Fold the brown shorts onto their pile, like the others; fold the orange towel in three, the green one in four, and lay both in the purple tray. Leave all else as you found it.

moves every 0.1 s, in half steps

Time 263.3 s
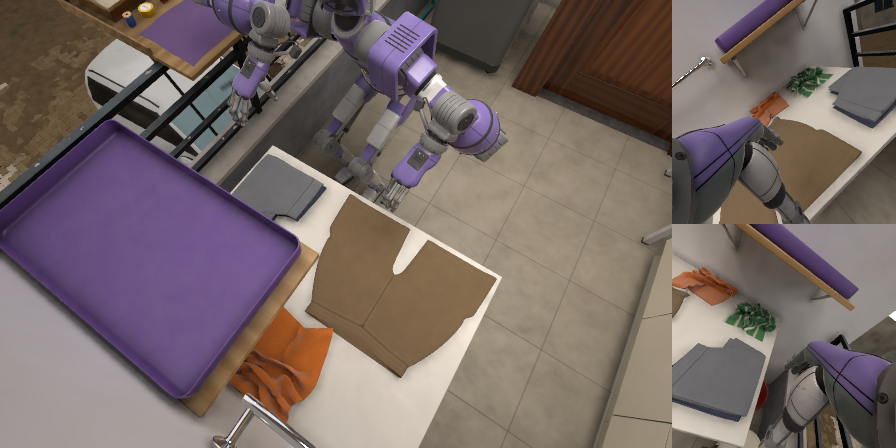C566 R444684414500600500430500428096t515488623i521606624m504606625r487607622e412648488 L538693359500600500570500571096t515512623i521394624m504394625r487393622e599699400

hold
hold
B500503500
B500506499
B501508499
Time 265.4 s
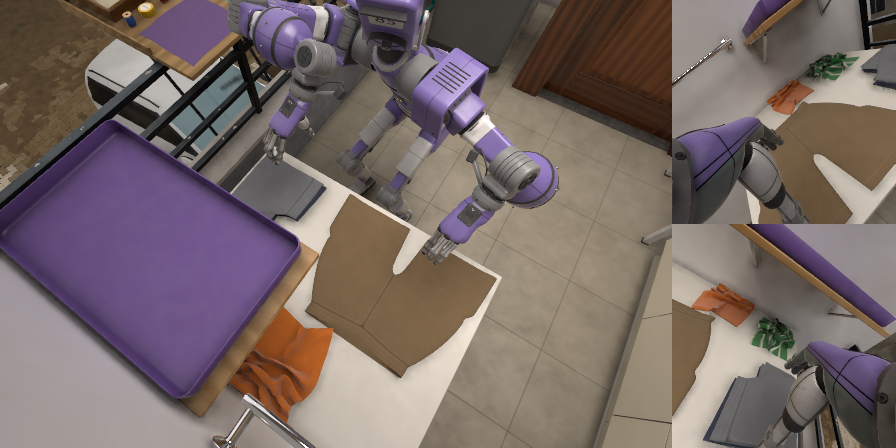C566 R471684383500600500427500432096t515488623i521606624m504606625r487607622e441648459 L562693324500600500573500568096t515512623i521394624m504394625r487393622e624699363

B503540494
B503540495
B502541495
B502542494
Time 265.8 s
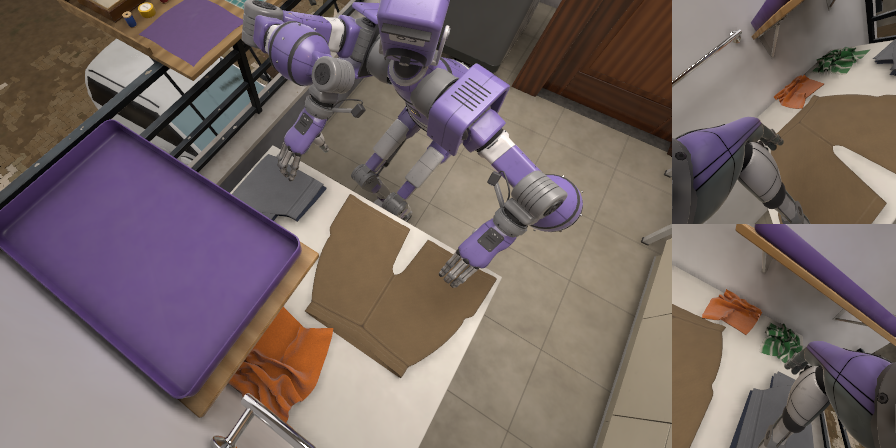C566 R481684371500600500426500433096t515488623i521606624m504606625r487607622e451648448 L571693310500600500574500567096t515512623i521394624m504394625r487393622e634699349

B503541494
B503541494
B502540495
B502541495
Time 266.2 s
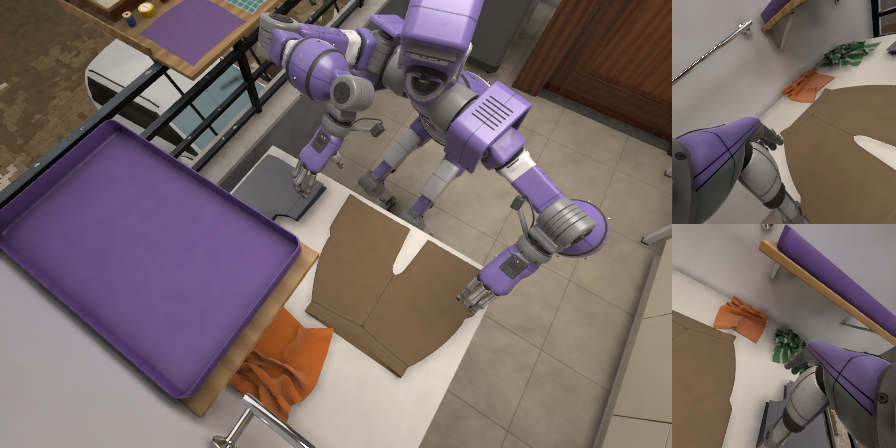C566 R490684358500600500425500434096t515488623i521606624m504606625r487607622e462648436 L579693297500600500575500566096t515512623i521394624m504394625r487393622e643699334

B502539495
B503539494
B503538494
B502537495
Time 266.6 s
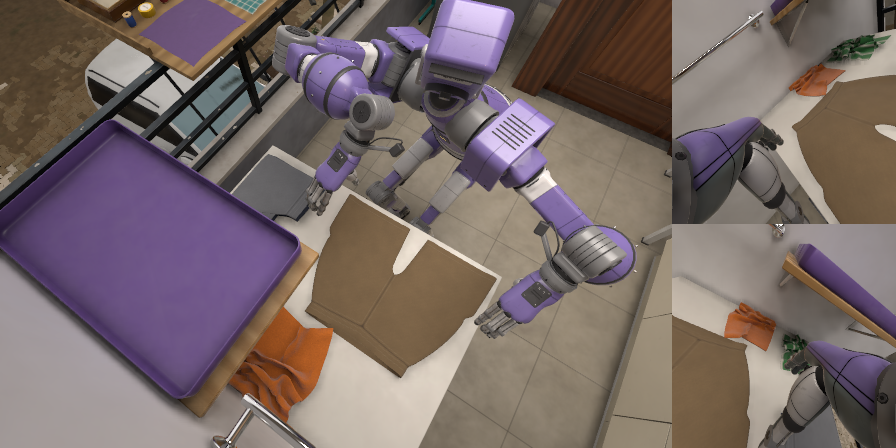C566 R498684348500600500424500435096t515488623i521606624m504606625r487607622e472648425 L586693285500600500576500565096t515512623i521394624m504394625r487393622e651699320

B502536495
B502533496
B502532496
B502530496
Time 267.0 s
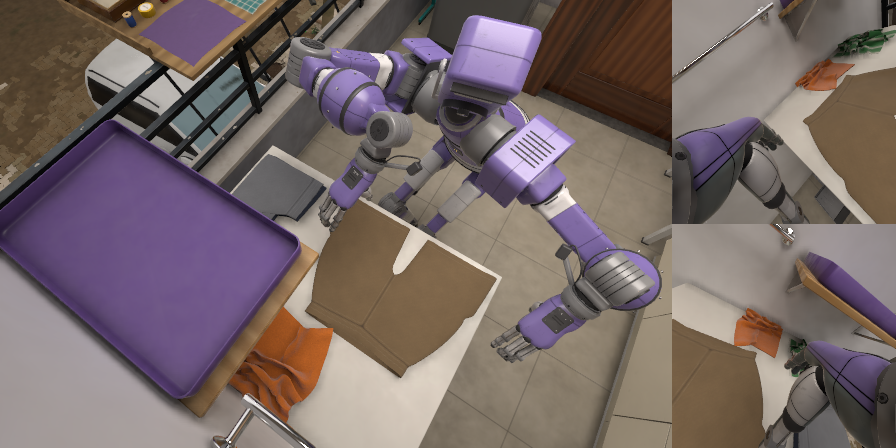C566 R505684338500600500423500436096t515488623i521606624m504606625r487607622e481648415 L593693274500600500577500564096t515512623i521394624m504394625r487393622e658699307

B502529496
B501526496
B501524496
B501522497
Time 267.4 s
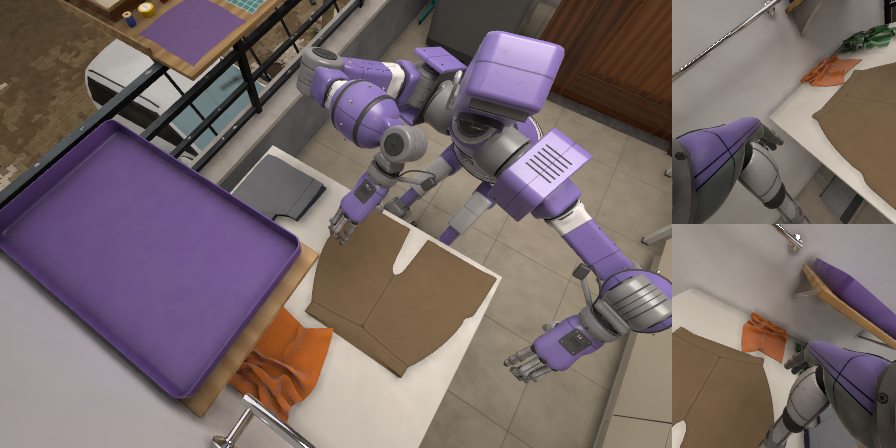C566 R512684329500600500422500437096t515488623i521606624m504606625r487607622e488648407 L598693263500600500578500563096t515512623i521394624m504394625r487393622e664699297

B501520498
B501517498
B501515498
B501512498
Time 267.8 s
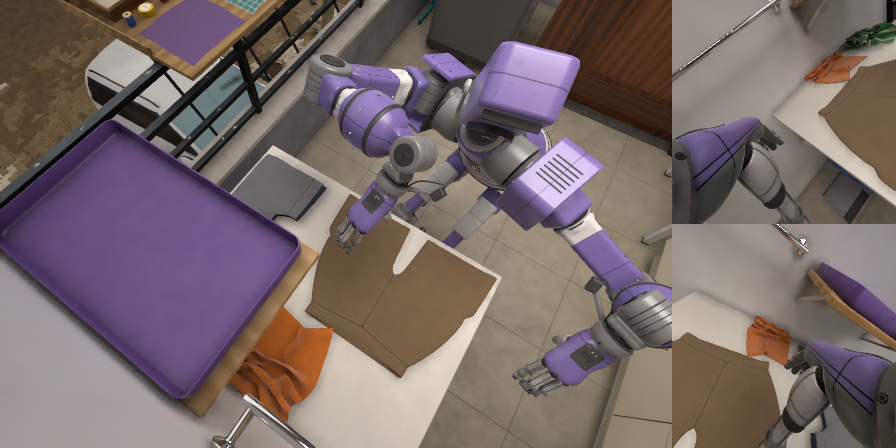C566 R515684324500600500422500438096t515488623i521606624m504606625r487607622e492648402 L601693258500600500578500562096t515512623i521394624m504394625r487393622e667699291

B501510499
B500507499
B500504499
hold
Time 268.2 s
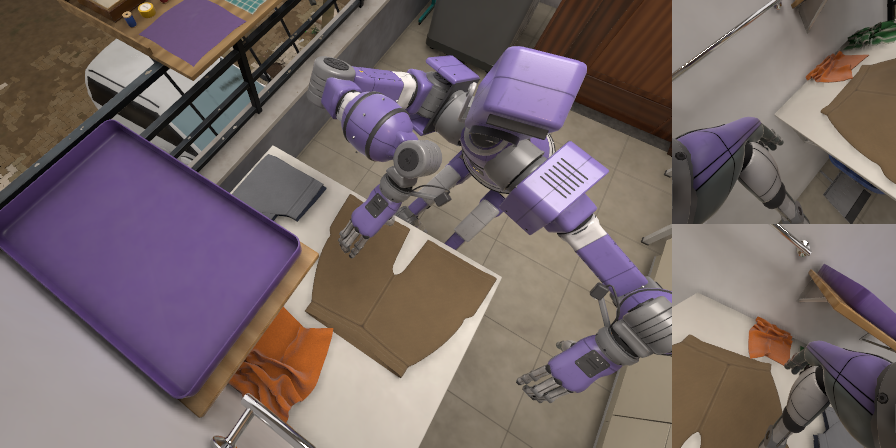C566 R517684322500600500422500438096t515488623i521606624m504606625r487607622e494648399 L603693256500600500578500562096t515512623i521394624m504394625r487393622e669699288

hold
hold
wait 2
R500502500 L500502500
Re500496500 Le502498504
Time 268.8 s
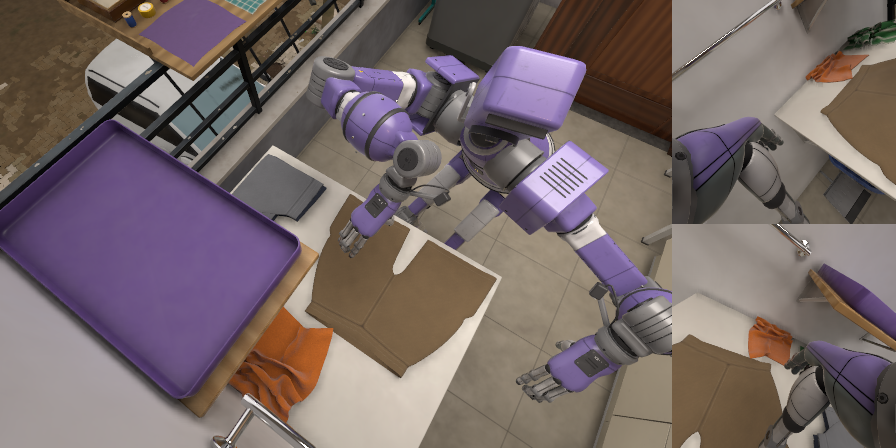C566 R517684322500600500422500438096t515488623i521606624m504606625r487607622e494648399 L602693256500600500578500562096t515512623i521394624m504394625r487393622e669699288

Re499492501 Le503496506
Re499488501 Le505494510
R500504500e499486501 Le505492513
Re500480503 Le506490514
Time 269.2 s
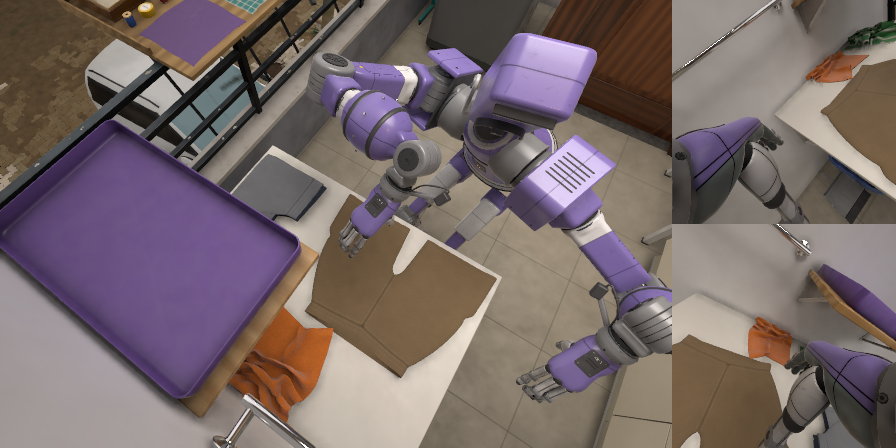C566 R517684322500600500422500438096t515488623i521606624m504606625r487607622e494645400 L602693256500600500578500562096t515512623i521394624m504394625r487393622e670698290

Re500480503 L500502500e506490514
Re499482501 Le505490515
Re499480501 Le506488517
Re499480501 Le506488517
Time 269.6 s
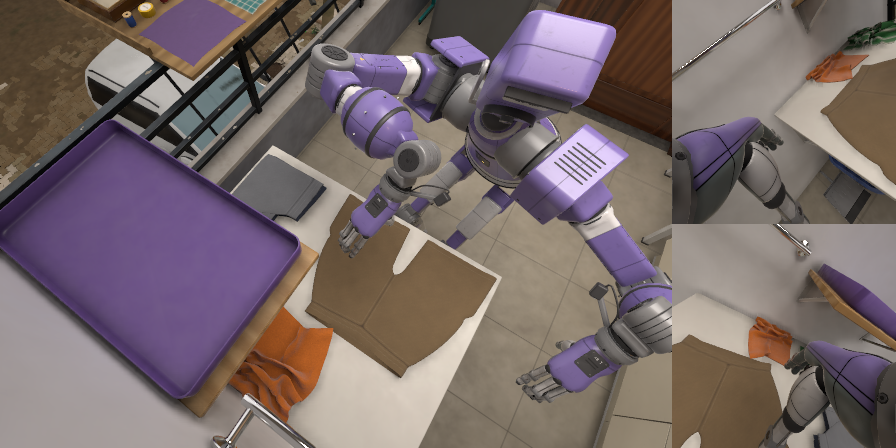C566 R517685322500600500422500438096t515488623i521606624m504606625r487607622e494641400 L602693256500600500578500562096t515512623i521394624m504394625r487393622e671696293

Re499480501 Le505488515
R500498500e499480501 Le504488517
Re500482500 L500500500e504488514
Re500486500 L500498500e502490510
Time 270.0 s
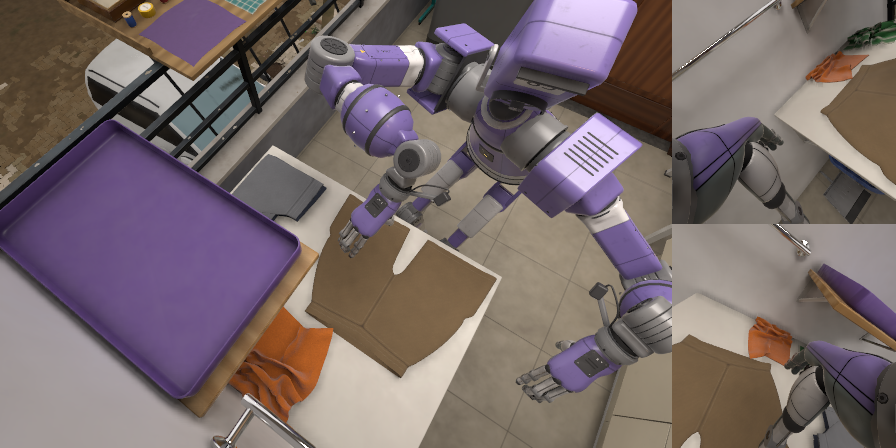C566 R517684322500600500421500438096t515488623i521606624m504606625r487607622e493637400 L602693256500600500578500562096t515512623i521394624m504394625r487393622e672693296

R500500500 Le502494507
hold
hold
hold
hold
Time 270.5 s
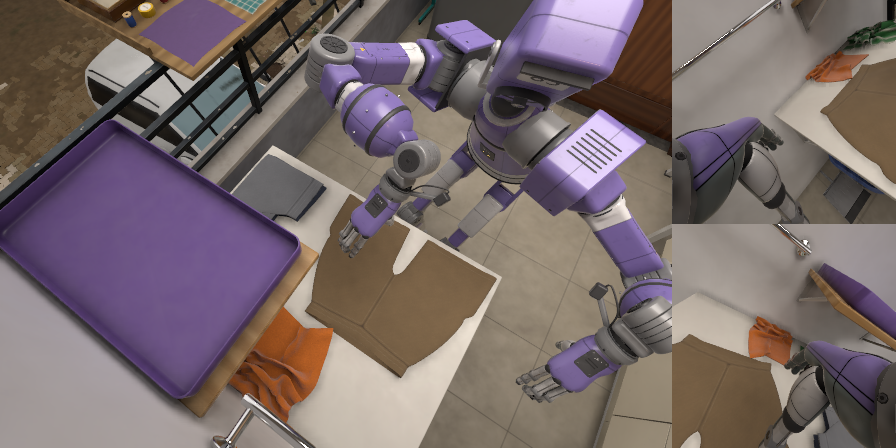C566 R517684322500600500422500438096t515488623i521606624m504606625r487607622e493636400 L602694256500600500578500562096t515512623i521394624m504394625r487393622e672692297

hold
Le487512496
Le480520495
Rt500501500i500499500m500499500r500499500 Lt500499500i500501500m500501500r500501500e477522495
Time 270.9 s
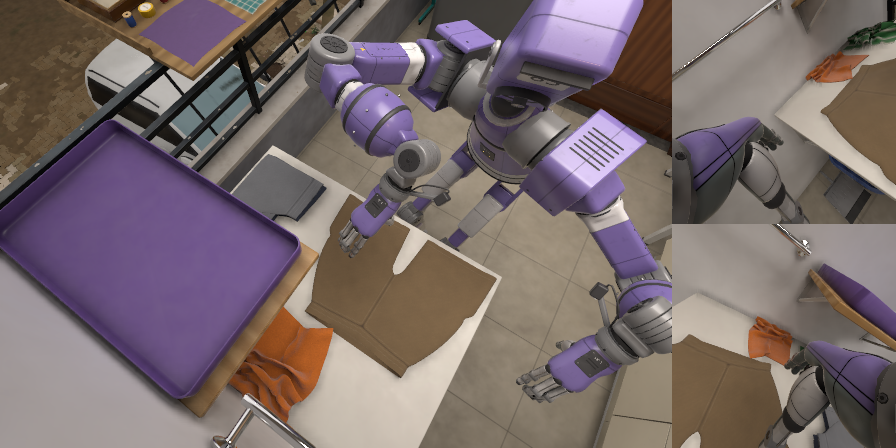C566 R517684322500600500422500438096t515488623i521606624m504606625r487607622e494636400 L602693256500600500578500562096t515512623i521394624m504394625r487393622e670694297

R499502504500496500500t500506501i500494501m500493500r500493500 L492500503500502500500t500494501i500506501m500507500r500507500
R499504510500492500500t500511501i500489501m500488500r500488500 L479500508500506500500t500489501i500511501m500512500r500512500
R497506519500486500500t500515501i500486501m500488500r500488500 L462500512499510499500t500485501i500514501m500512500r500512500
R493508526500480500500t500513500i500488500m500488500r500488500 L448500515499512499500t500487500i500512500m500512500r500512500
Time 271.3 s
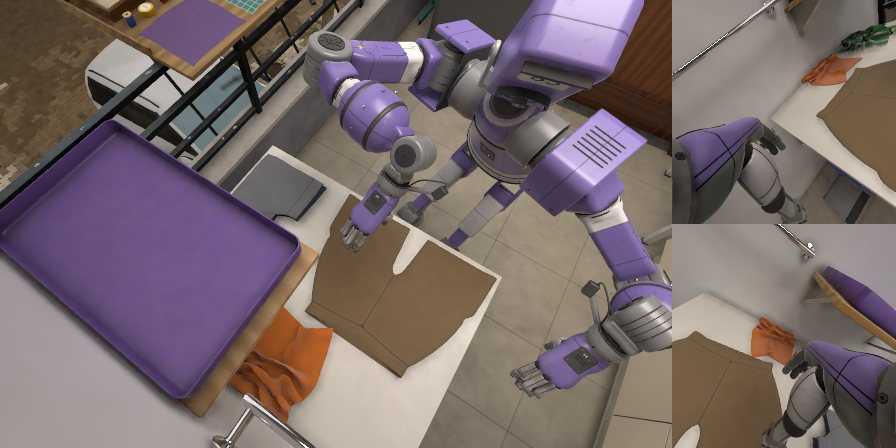C566 R516685325500600500427500432077t515501624i521592626m504594625r488594622e492637403 L597693257501600499581500558077t515499624i521408626m504406625r488406622e668694295

R492514530501474501500t500512500i500489500m500488500r500488500 L434502519500516500500t500488500i500511500m500512500r500512500e484474472
R492516536501470501500t500512500i500489500m500488500r500488500 L423504522499518501500t500488500i500511500m500512500r500512500e484466470
R492518539500468500500t500513500i500488500m500488500r500488500 L420506522499520501500t500487500i500512500m500512500r500512500e483462468
R492518539500468500500t500512500i500488500m500488500r500488500 L422508524497520500500t500488500i500512500m500512500r500512500e481452467
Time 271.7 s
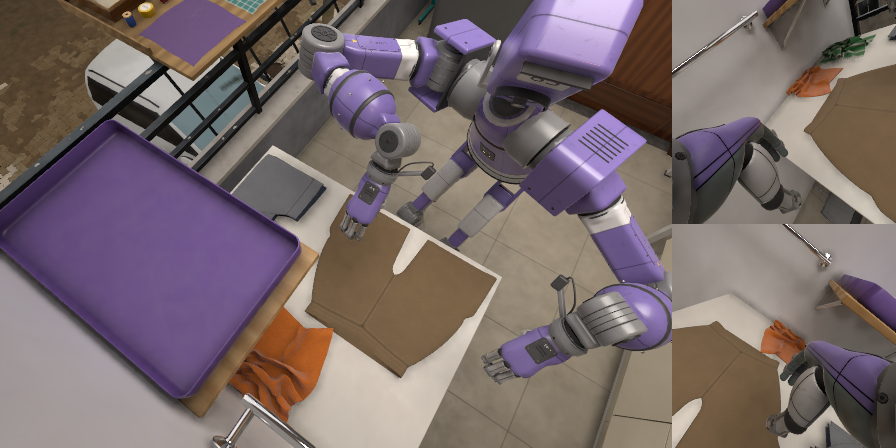C566 R514689332499600500443500418048t515516624i521578626m504579625r488579622e489641415 L581695262501600499589500546048t515484624i521422626m504421625r488421622e665686288

R492520536500470500500t500504500i500498500m500498500r500495500 L421508525499520501500t500496500i500502500m500502500r500506500e481444467
R492522533501470501500t500498500i500499500m500499500 L425510524499520501500t500503500i500501500m500501500r500501500e467458468
R493522534501470501500t500501500i500498500m500497500r500498500 L425512521499520501500t500499500i500502500m500503500r500502500e443502470
R493522534500468500500t501509499i500492499m500495499 L420514522499520501500t500491498i500508499m500505499e421538474
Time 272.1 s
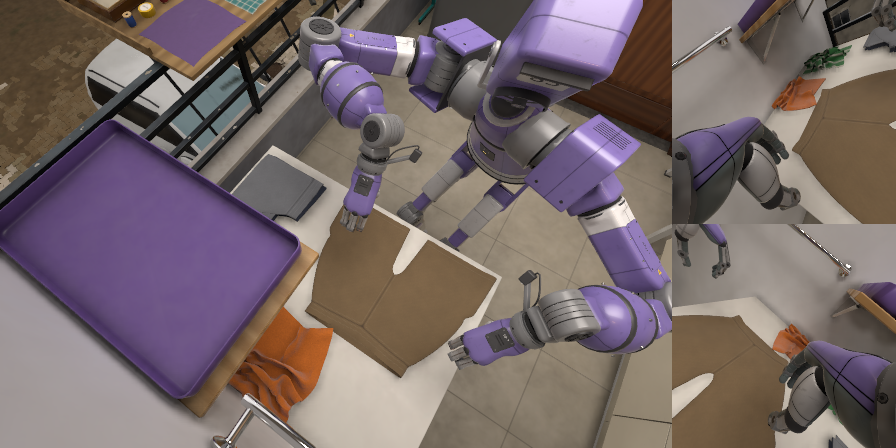C566 R513693339498600500463500407041t515518624i521574626m504575625r488575622e487646428 L565697267501600497594500533042t515482624i521426626m504425625r488425622e657679281

R493522534500468500500t502522495i500486497m500493498 L419514524499520501500t502477495i500514497m500507498
R493524534500468500500t500501500i500499500m500499500 L421514525497520500500t500499500i500501500m500501500
R495524533500468500500i500504501 L423514522497520500500i500496501
R495524533500468500500 L423516522497522500500
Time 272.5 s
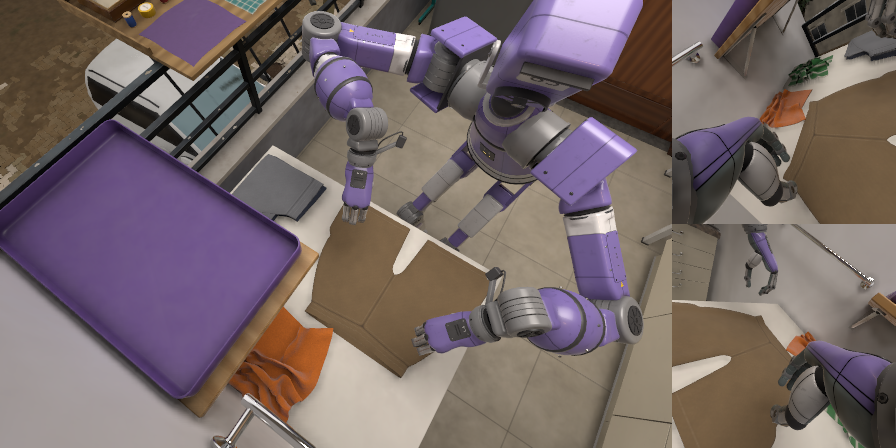C566 R511698347497600500486499401032t515524624i521571625m504572625r488573622e488651440 L548700272501600496598500519033t515476624i521429625m504428625r488427622e638688278

R493524531500468503500 L423516522499520501500
R494526530500468503500 L425516524500520500500
R496526529501468501500e509508538 L428518523497520500500
R496528529500468500500 L426520522497522500500
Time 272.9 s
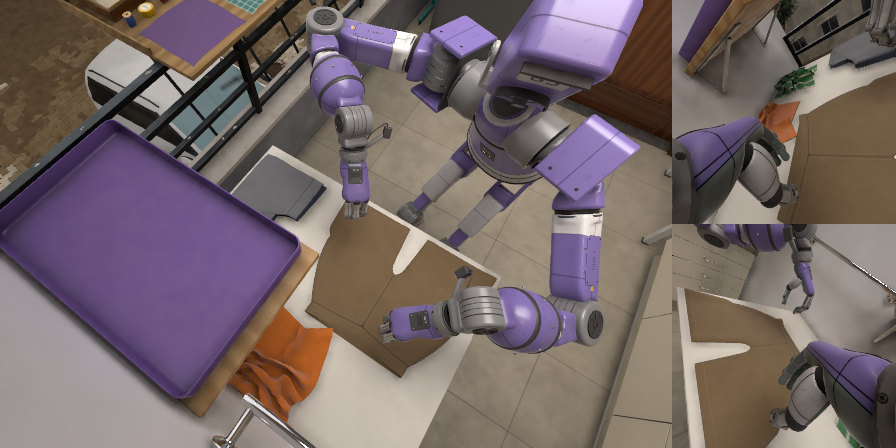C566 R510704353496600499510500400036t515521624i521572625m504572625r488573622e489655449 L532704276501600494600500504036t515479624i521428625m504428625r488427622e622692278

R496526529500468500500 L427520521499520501500
R496528529500468500500 L427522521499520501500
R496530529501468501500 L429524522499522501500
R497530527501468501500 L429526522499522501500
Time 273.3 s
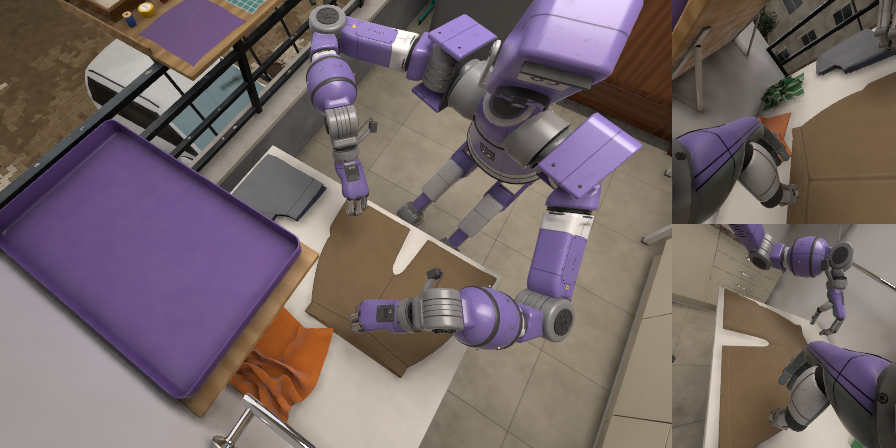C566 R510709358496600498529500404036t515521624i521572625m504572625r488573622e491657455 L519708280500600494599500490036t515479624i521428625m504428625r488427622e608694281

R497532527500466500500 L430528520499522501500
R497532524499468501500 L433532520499520501500
R497532524499468501500 L432534522499520501500
R497532524500468500500 L433534520499520501500
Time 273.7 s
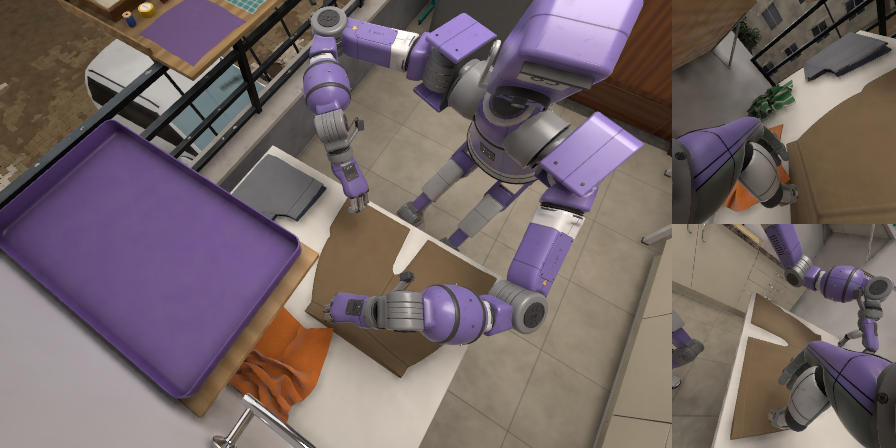C566 R509717364496600497554499416036t515521624i521572626m504572625r488573622e493661458 L502716285498600494596500473036t515479624i521428625m504428625r488427622e595694285

R497534524500468500500 L432536519499522501500
R498536523501468501500 L433538520497522503500
R500534521501468501500 L437536519496520502500
R500530518500472500500 L446532515497516500500
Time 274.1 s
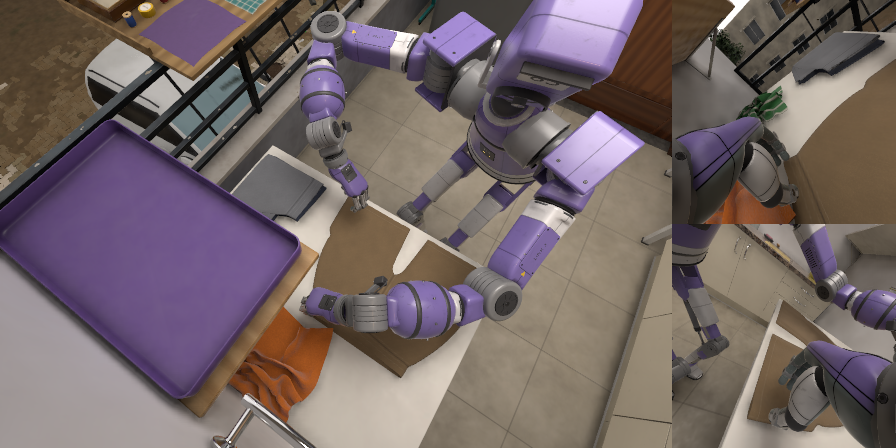C566 R509724369497600496572500430036t515521624i521572626m504572625r488573622e493664458 L489723289497600492591500458036t515479624i521428625m504428625r488427622e582693292

R498524514499478501500e498502496 L455526514499514501500
R499518510500484500500 L468522512499510501500
R500510506500492500500 L482512505499506501500
hold
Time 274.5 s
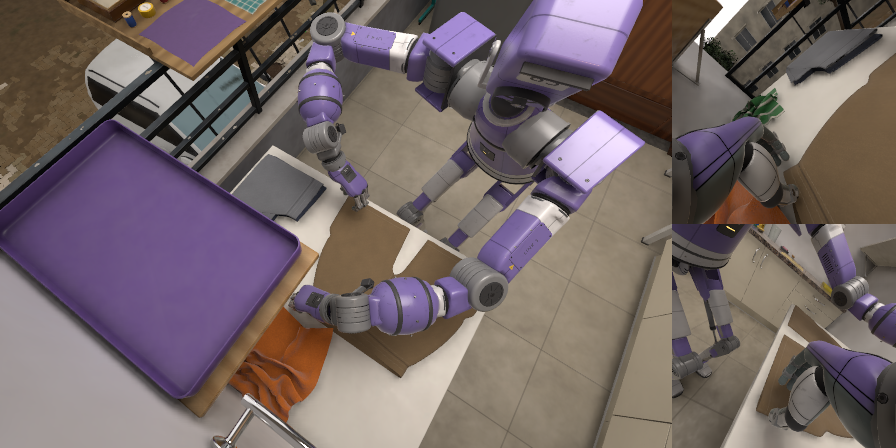C566 R509727371497600495578500438036t515521624i521572626m504572625r488573622e493665457 L483727291496600492588500452036t515479624i521428625m504428625r488427622e575690296

hold
hold
hold
R500502500 L500504500
R500506500 L499506501
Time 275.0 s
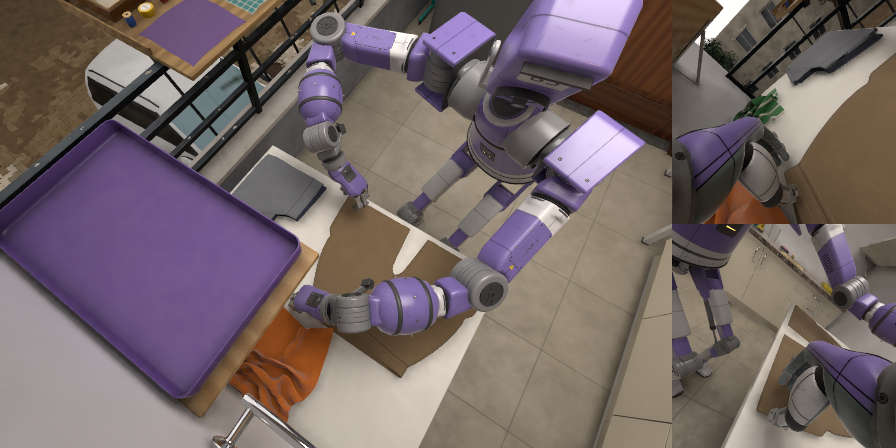C566 R509727371497600496578500437036t515521624i521572626m504572625r488573622e493665457 L483727291496600492588500452036t515479624i521428625m504428625r488427622e575691297

R500512500 L499512501
R500516500 L499516501
R500520500 L499518501
R500520500 L497520500
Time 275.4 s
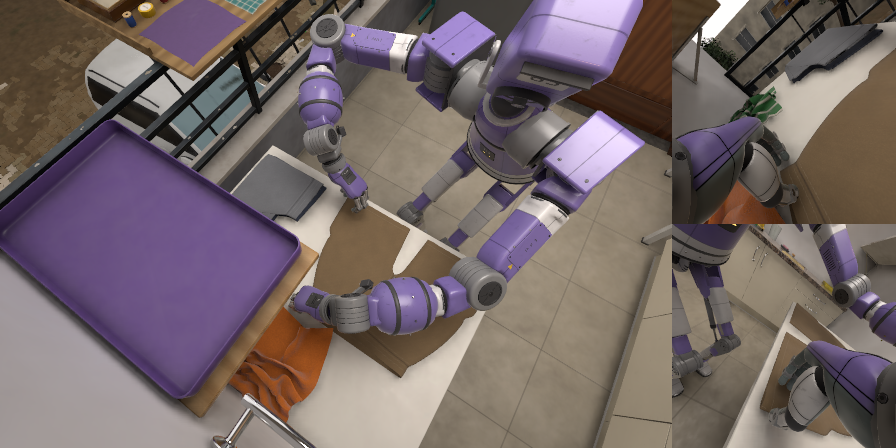C566 R509730371497600496578500437036t515521624i521572626m504572625r488573622e493666457 L482730291496600492588500452036t515479624i521428625m504428625r488427622e575692297

R501520499 L497520500
R501518499 L497516503
R500512500 L497512503
R500508500 L499508501
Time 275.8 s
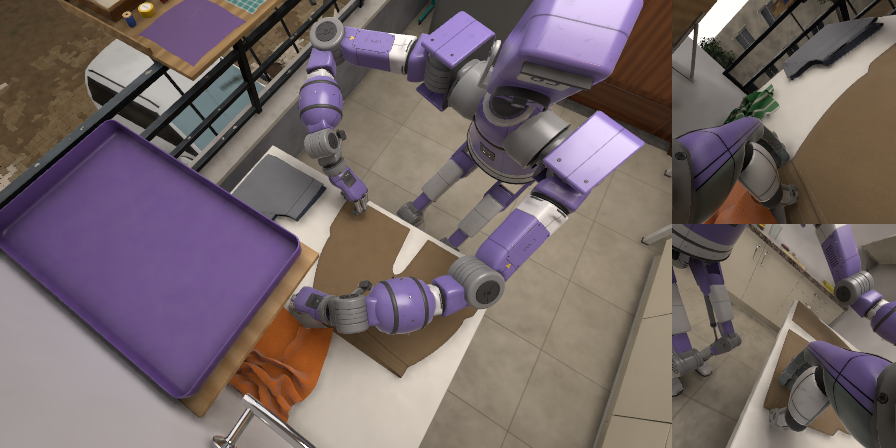C566 R509734370497600495578499437035t515521624i521571625m504572625r488573622e493667456 L482733291496600492588500452037t515480624i521428625m504428625r488427622e574692298

Ri500501500
R499508501 Lt501499500
hold
Ri500502501 Lt501498500
Rt500503500i500499501m500498500r500497500 Lt501497500i500503500m500503500r500503500
R500508500t500505500i500497500m500495500r500495500 L501506499t501495500i500505500m500505500r500505500
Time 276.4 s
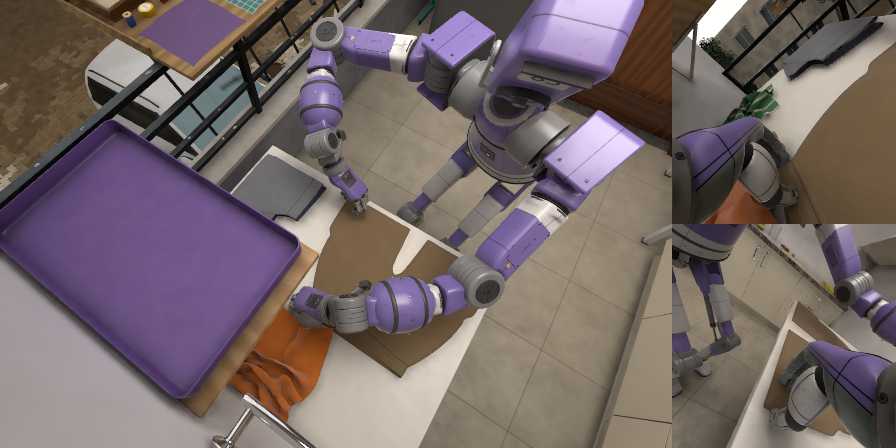C566 R509734370497600495578499437035t515522624i521571625m504572625r488572622e493667456 L482734291496600492588500452036t514479624i521428626m504428625r488428622e574692298

R501506499i500496500r500495500 L503506497i500505500r500505500
R503506497t500504500i500495500m500495500r500495500 L504504496i500506500m500505500r500505500
R503504497t500504500m500495500r500495500 L503504497t500496500i500506500m500505500r500505500
R501504499t500504500i500496500m500495500r500495500 L504504498t500496500i500506500m500505500r500505500
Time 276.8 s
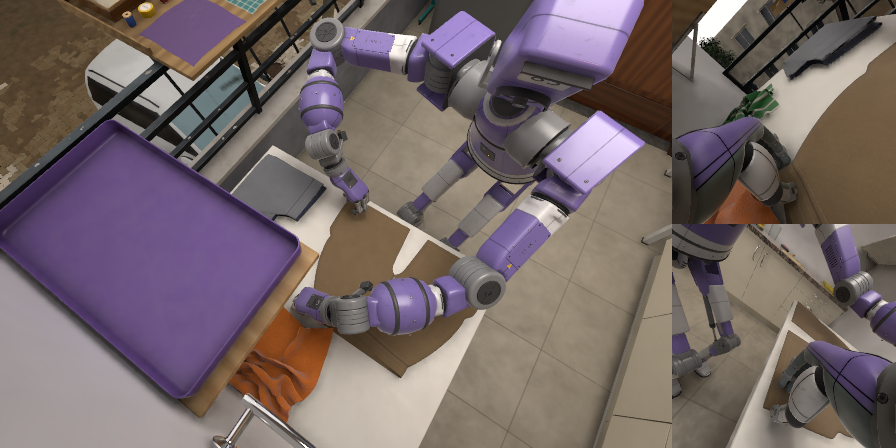C566 R510734370497600495578499437025t515526624i521567625m504567625r488567622e492667456 L482733291496600492588500452027t515476624i521434626m504433625r488433622e575693298

R501504499t500504500i500496500m500495500r500495500 L506504497t500496500i500506500m500505500r500505500
R504504498t500504500i500495500m500495500r500495500 L505504494t500495500i500506500m500505500r500505500
R504504498t500504500m500495500r500495500 L505504494t500495500i500507500m500505500r500505500
R504504498t500504500i500495500m500495500r500495500 L504504496t500495500i500507499m500505500r500505500
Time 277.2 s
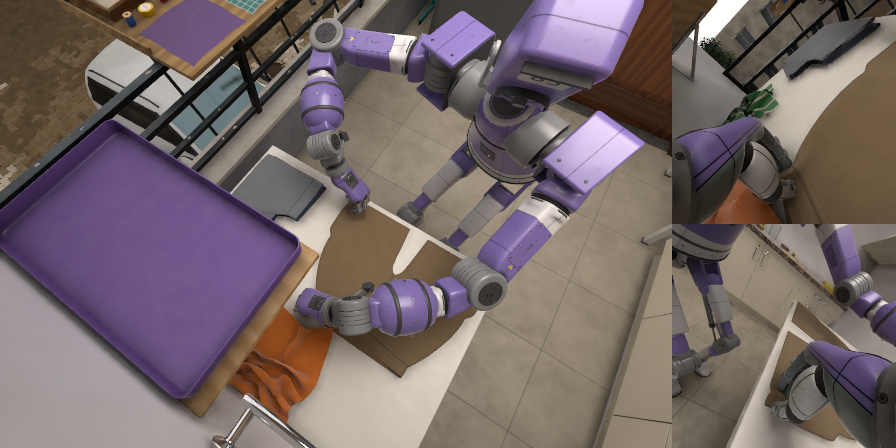C566 R511733369497600495578499437015t515531624i521563625m504560625r488560622e492667455 L483733290496600492588500452016t515472624i521442626m504440625r488440622e576693297

R504504498t500505500i500495500m500495500r500494500 L506504497t500495500i500507499m500505500r500505500
R504504498t500505500i500495500m500495500r500494500 L506504497t500495500i500507499m500505500r500505500
R504504498t500505500i501495500m500494500r500494500 L505504494t500494500m500505500r500505500
R504504498t500505500i501495500m500494500r500494500 L505504494t500494500i500506499m500506500r500505500
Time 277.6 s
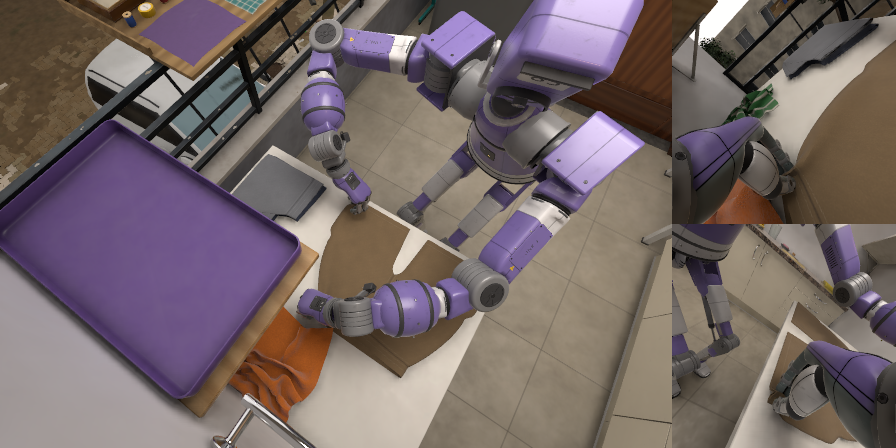C566 R512733369497600495578499437005t515536625i521557625m504555626r488553622e492667455 L484733290496600492588500452005t515467625i521448626m504446626r488446622e577694297

R504506498t500506500i500495500m500494500r500494500 Lt500494500i500505499m500506500r500506500
Rt500507499i500494500m500493499 L503504497t500493499m500506499r500505500
Rt500504499i500494499m500496499 Lt500496499i499504499m500502499
R499506501i500493499m500498499 Lt501482494i498511496m500506497
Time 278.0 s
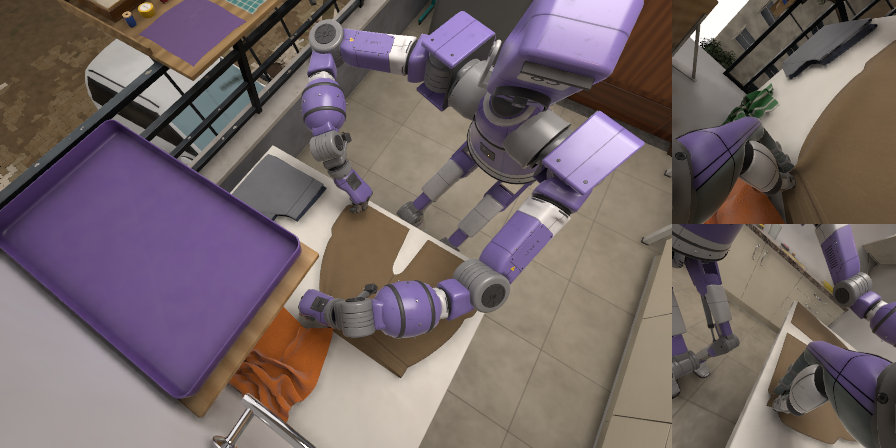C566 R512733368497600495578499437001t515535626i521553626m504551627r487547622e492667454 L485733289495600492588500452002t515466625i522449626m504450626r487452622e577694296

Rt501514496m501495498 Lt503470488i497518492m501509495
Rt502527490i499487495m501492496 Lt504462481i497523488m501512493
Rt504539482i498481491m501488494
Rt505542479i497480489m501487493 Lt504463481
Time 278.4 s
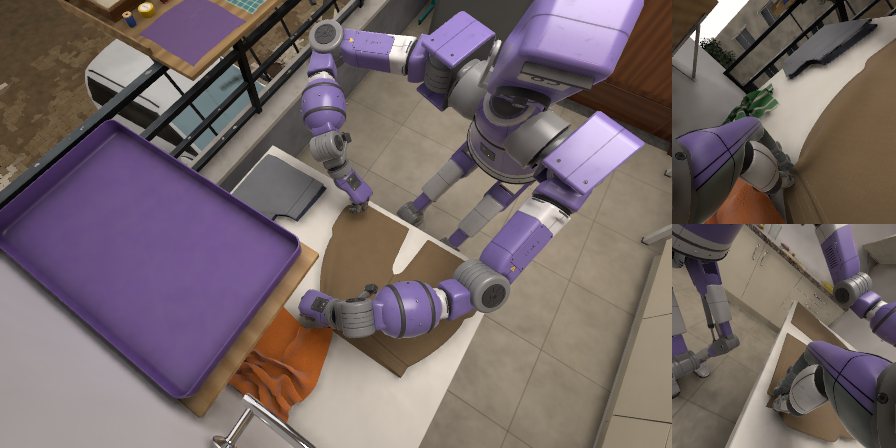C566 R512733368497600495578500437000t515536626i522550626m504550626r488547622e492667454 L485733289496600492588500452000t516463625i522449626m503451625r488453622e577694296

Ri497479489
hold
hold
R501500501 L501500499
R504492498 L503496497
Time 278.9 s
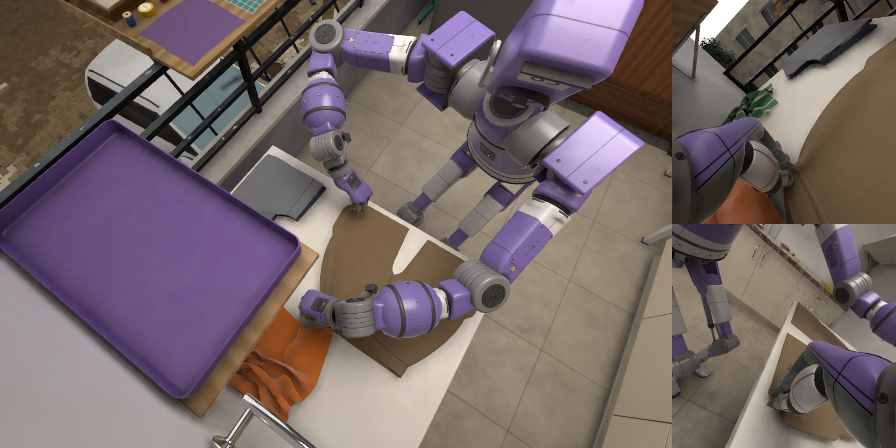C566 R512733368497600495578500437000t514538625i521552626m503551627r488547622e492667454 L485733289496600492588500452000t516462624i522448626m502452624r488453622e577694296

R507480495 L504488496
R511470494 L505480494
R512462492 L508476494t504465482
R515458489e495480493 L508476494
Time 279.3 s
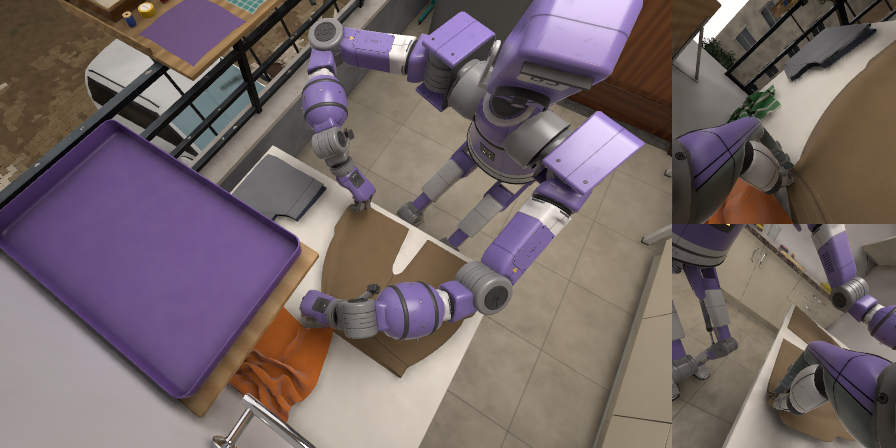C566 R514727367497600496578500437000t514538625i521552626m503551627r488547622e491666454 L486730288496600492588500452000t516462624i522448626m502453624r488453622e578693295

R519458488 L508474494
R519460488 L510476492
R519464488 L510480492
R516470488 L508484494
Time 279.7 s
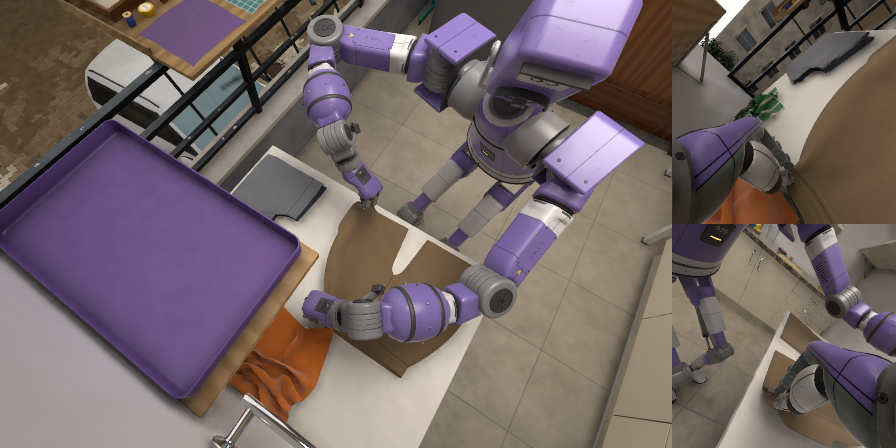C566 R518719364497600495578500437000t514538625i521552626m503551627r488547622e490662452 L488725287496600492588500452000t516462624i522448626m502453624r488453622e580692293

R514478491 L506488497
R511484494 L504490498
R506492497
hold
